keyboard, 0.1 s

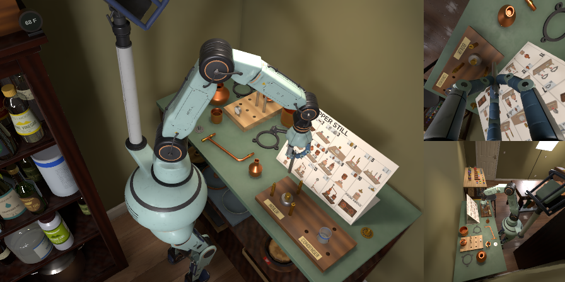R 313 1077 873, 0 100 0, 70 0 71, 8, tips 0 -9 145, 11 6 146, -12 7 146. Base. Camera 2157, 0 75 66, 100 0 0

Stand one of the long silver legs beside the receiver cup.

> d5 f4 s23 x8
